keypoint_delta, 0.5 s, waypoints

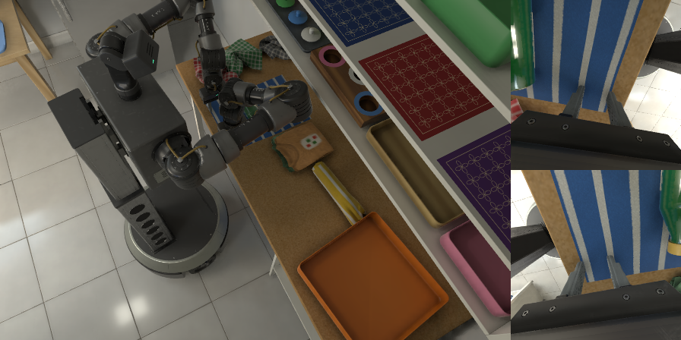R -55 1318 778, 0 100 0, 89 1 45, 41. L -133 1318 936, 0 100 0, -89 0 -45, 41. Base. Camera 2175, 2 90 44, 100 -2 0

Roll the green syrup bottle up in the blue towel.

R500503500501501500501501501 L500504500 B500500500
